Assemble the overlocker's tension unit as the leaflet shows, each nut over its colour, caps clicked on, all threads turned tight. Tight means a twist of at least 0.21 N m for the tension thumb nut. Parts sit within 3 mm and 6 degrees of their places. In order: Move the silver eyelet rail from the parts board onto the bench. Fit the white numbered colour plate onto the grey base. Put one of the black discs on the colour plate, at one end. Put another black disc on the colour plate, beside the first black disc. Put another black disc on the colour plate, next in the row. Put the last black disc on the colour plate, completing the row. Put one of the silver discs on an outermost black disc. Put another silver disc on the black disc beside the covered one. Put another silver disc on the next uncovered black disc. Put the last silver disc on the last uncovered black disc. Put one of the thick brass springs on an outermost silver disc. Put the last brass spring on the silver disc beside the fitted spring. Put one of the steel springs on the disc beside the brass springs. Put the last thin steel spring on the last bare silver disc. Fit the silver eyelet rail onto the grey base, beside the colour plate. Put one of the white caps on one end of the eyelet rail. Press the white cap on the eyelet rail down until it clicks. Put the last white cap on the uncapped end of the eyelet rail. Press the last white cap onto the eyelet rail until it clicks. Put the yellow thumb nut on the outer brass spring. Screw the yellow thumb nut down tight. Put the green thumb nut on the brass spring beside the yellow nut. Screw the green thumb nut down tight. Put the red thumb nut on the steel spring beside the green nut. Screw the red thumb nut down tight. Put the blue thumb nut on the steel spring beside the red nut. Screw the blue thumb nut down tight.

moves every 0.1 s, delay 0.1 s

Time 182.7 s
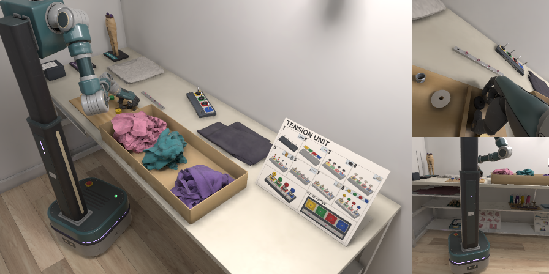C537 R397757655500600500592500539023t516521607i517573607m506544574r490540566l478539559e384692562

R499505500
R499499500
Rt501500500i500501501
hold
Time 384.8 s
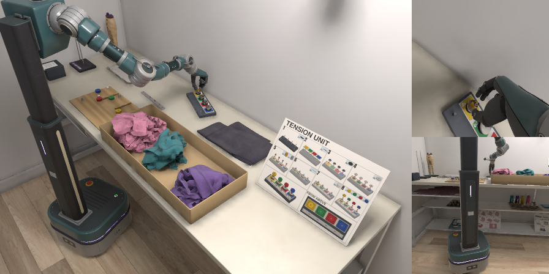C537 R490737685500600500573500569027t515526625i523568625m507568625r490540566l478539559e429676596

R465481483500509500500
R456489478500511500500
R452495475500513500500
R451498475499513500500
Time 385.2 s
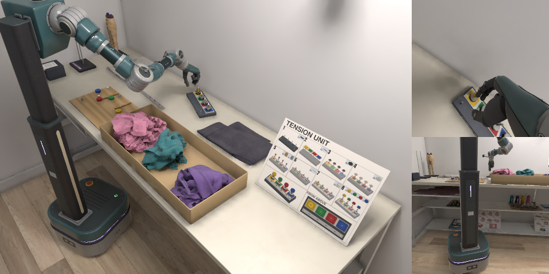C537 R476731678501600501581499559028t515525625i523568625m507568625r490540566l478539559e425677583

R450500475499513501500
R449501475500513501500
R450501474500513500500
R450501474499513500500
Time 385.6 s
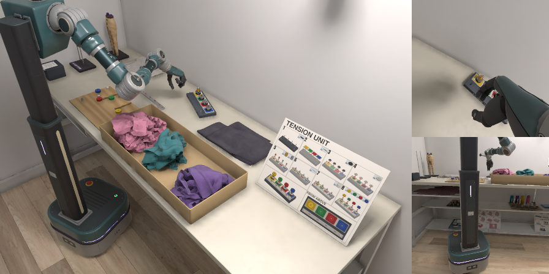C537 R456730668500600501590499543028t515525625i523568625m507568625r490540566l478539559e416682573

R450501474499513500500e474510483
R449504475499514501500e473510484
R450506475499514501500
R450508475499513500500
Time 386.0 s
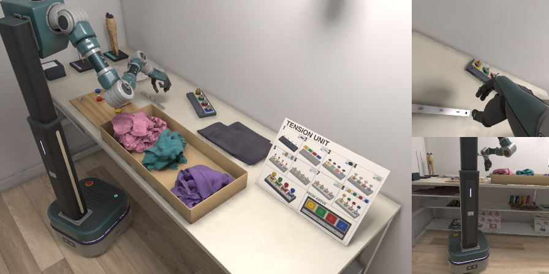C537 R436731657500600501597500524028t515525625i523568625m507568625r490540566l478539559e404686566

R450510475499513500500
R450512475500513500500
R451512475500513500500e463506486
R451512475499513500500e464503487
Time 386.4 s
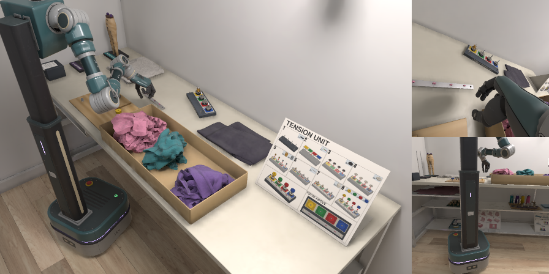C537 R417735647500600501600500506028t515525625i523568625m507568625r490540566l478539559e388690560

R452512475499513501500e462502488
R455513477500513501500e462500488
R462516480500511500500
R471518486499508500500
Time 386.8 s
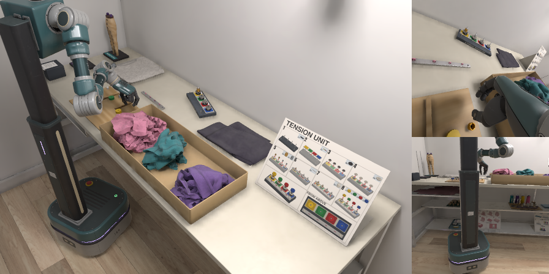C537 R398740637500600501599500488028t515525625i523568625m507568625r490540566l478539559e373690555

R483518492499504500500
R492514497
hold
hold
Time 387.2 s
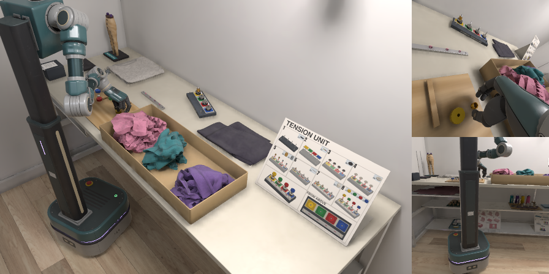C537 R392747634500600500598500483028t515525625i523568625m507568625r490540566l478539559e369690555

hold
R501503499
R503506497
R502509497
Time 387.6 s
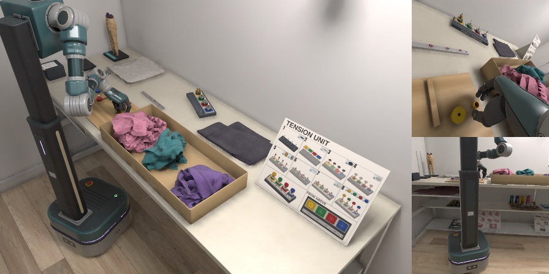C537 R392748633500600500598500483028t515525625i523568625m507568625r490540566l478539559e369690554

R500511499
R499511501
R499509501
R500505501
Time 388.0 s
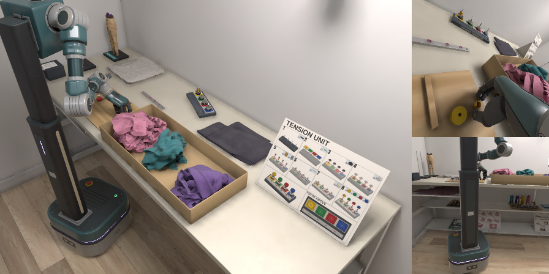C537 R393752633500600500598500483028t515525625i523568625m507568625r490540566l478539559e369690554

hold
hold
Rt500504500i500497500m500498500
R499501501t500506500i500495500m500495500
hold
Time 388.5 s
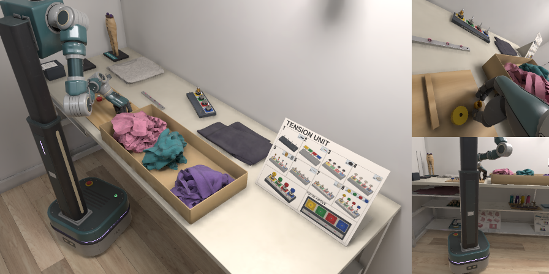C537 R393752633500600500598500483025t515526625i523566625m507566625r490540566l478539559e369690554

Rt500507499i500495500m500495500
Rt500507499i500495500m500495500
Ri500495500m500495500
R500501500t500505500i500495500m500495500
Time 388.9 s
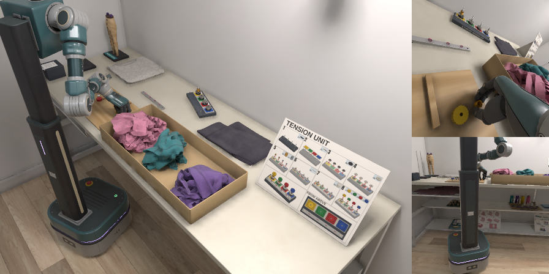C537 R393752633500600500598500483013t515532624i523560626m507560625r490540566l478539559e369690554

Rt500499500i500494500m499500500
Ri500494500
Rt500504499i500499499m500497499
Rt501510498i500498499m500495499r500500499l501500499
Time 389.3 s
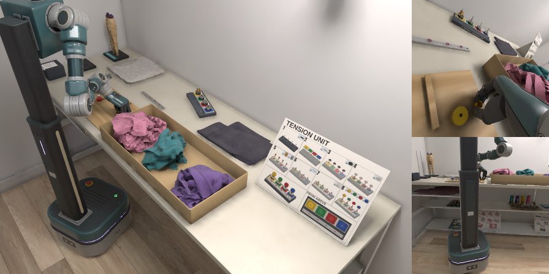C537 R393752633500600500598500483012t514531625i524556626m506560626r490540566l478539559e369690554

Rt502514496i499497498m500494498r500500497l501500497
Rt502514496i499496498m499493497
Ri499495498r500500497l501500497
Rr500500497l501500497
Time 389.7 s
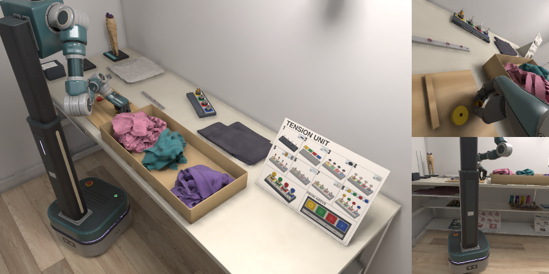C537 R393752633500600500598500483008t515534624i524556625m506559626r490540563l479539556e369690554

Rm500493497
Rr500500497l500500498
R499499500r500500497l500500498
R500491501e505499499
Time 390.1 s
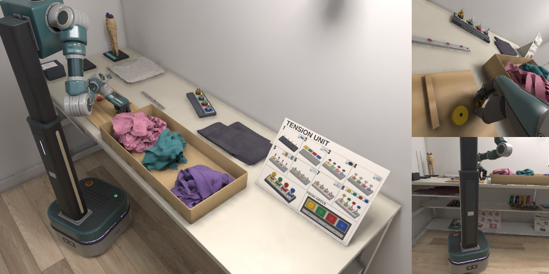C537 R393752633500600500598500483008t515534624i524556625m506559626r490540559l479539554e369690554

R503481502e508498498
R512472506500497500500t500512496r500501498l500501499
R523470510500494500500
R536474515500491500500
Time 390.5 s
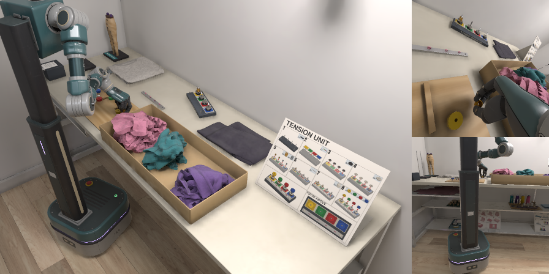C537 R397742635500600500599500487008t515534624i524556625m506559626r491541557l479540552e374689554

R545480518500489500500t500511497r499501499l500501499
R551484521500488500500e544494508
R552487521500487500500e546491508
R551488521500487500500r500502499l500501500e543489508
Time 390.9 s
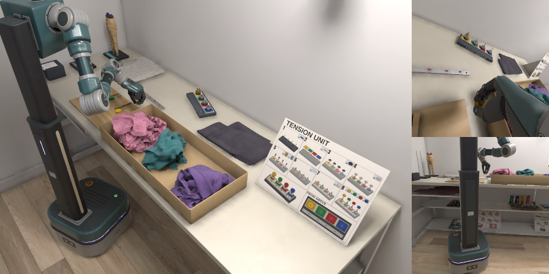C537 R417736642500600500600500503008t515534624i524555625m506559626r490541556l478541551e391687557

R551488520500488500500e540488508
R551489520500488499500e538486509
R551492520500488499500e536485509
R552494520501487500500
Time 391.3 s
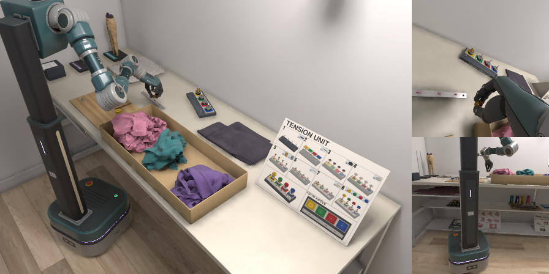C537 R439732650500600499598500521008t515534624i524555625m506559626r490543556l478542551e406682562

R552496520501488500500
R552498520501488500500
R552499521500488500500
R552499520500487499500
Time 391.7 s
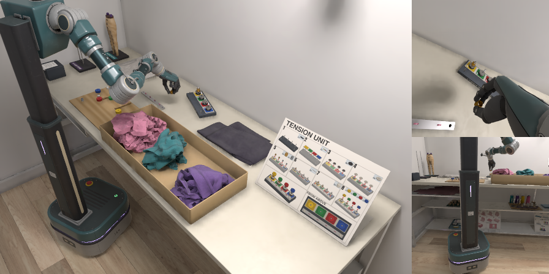C537 R461731659499600499593501537008t515534624i524555625m506559626r490543556l478542551e418677568

R551499520501487499500
R551500519501488500500
R551500519501488500500
R546502518501489499500
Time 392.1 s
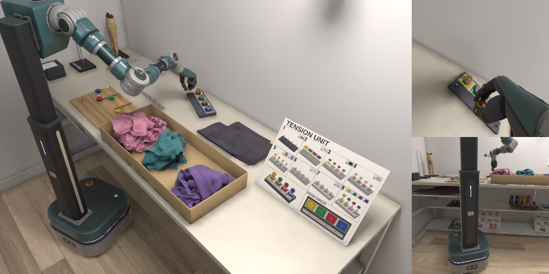C537 R483731667499600500585501553008t515534624i524555625m506559626r490543556l478542551e428673578

R539503515500490499500
R526507510500494499500
R515508506500497499500
R504507502
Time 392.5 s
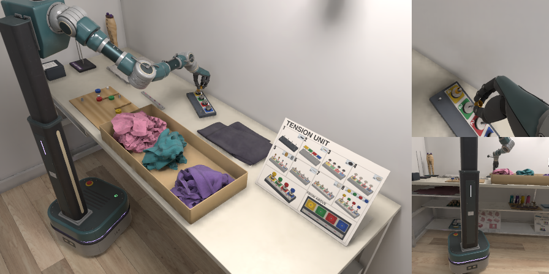C537 R495733672500600500579500561008t515534624i524555625m506559626r490543556l478542551e431672587

hold
Rm500492496
hold
hold
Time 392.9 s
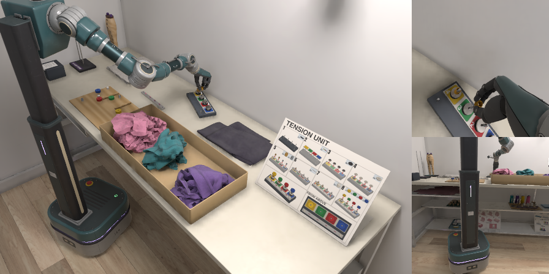C537 R496734672500600500579500561008t515534624i524555625m506559625r490543556l478542551e431672588

hold
R497499499
hold
hold
hold
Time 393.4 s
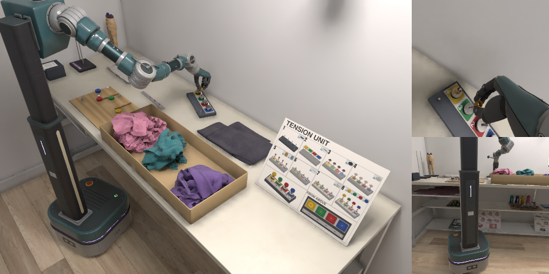C537 R495734672500600500579500561008t515534624i524555625m506559625r490543556l478542551e431672588

Rt501513496m500493497
R498500500
R497502500
R497503499
R497503499
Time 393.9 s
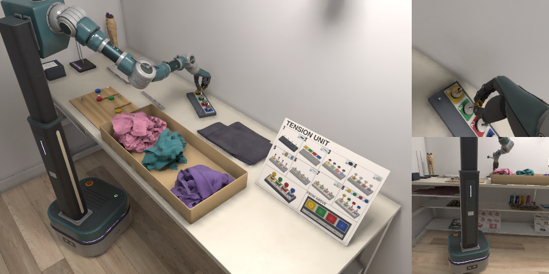C537 R495734672500600500579500561008t515534624i524555625m507559625r490543556l478542551e431672588

R498503499
R498503500
R498503499
R498504499
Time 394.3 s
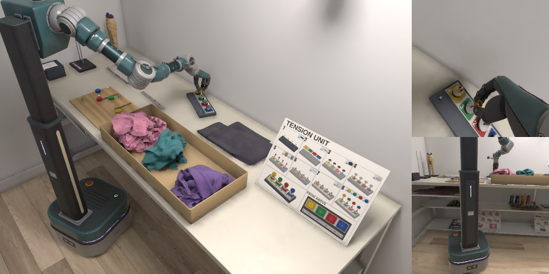C537 R495736672500600500579500561008t515534624i524555625m507559625r490543556l478542551e430673588

R499504499
R499504500
R499504500
R498505500
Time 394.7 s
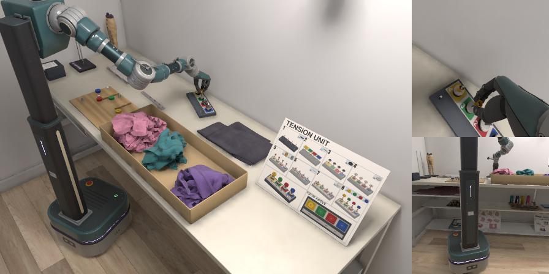C537 R495738672500600500579500561008t515534624i524555625m507559625r490543556l478542551e430674589

R498504500
R498504500
R498504499
R498504499
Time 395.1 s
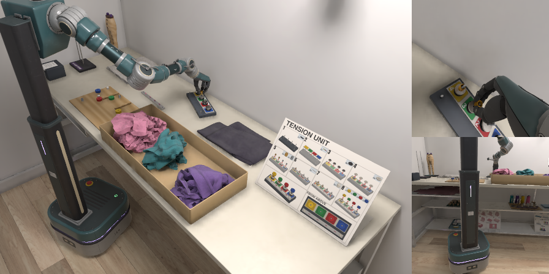C537 R495740672500600500579500561008t515534624i524555625m507559625r490543556l478542551e429675589

R499504499
R499504500
R499504500
R498504500
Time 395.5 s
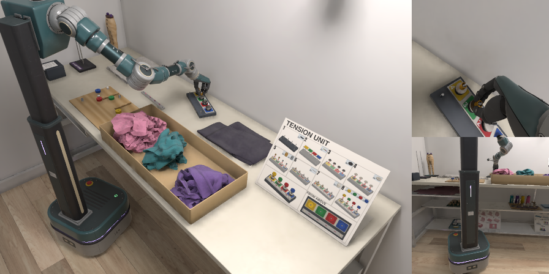C537 R495742672500600500579500561008t515534624i524555625m507559625r490543556l478542551e429675590

hold
hold
hold
Rt501506498i499498499m499497499
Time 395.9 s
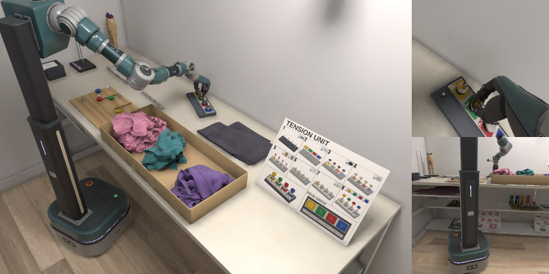C537 R495743672500600500579500561008t515534624i524555625m507559625r490543556l478542551e429676590

Rt501500500i500499500m500499500
Rt500499500i500501500m500501500
Rt500499500i500502500m501502500
Rt500498500i500503500m500502500
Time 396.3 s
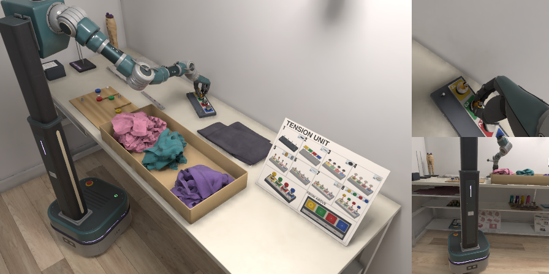C537 R495743672500600500579500561012t515532625i524557625m507560626r490543556l478542551e429676590

Rt500498500i500503500m500503500
Rt500494500i500508500m500506500r500498504l501498502
Rt500496500r500499503l501498503
Ri500506500m500503499r500498507l501498506
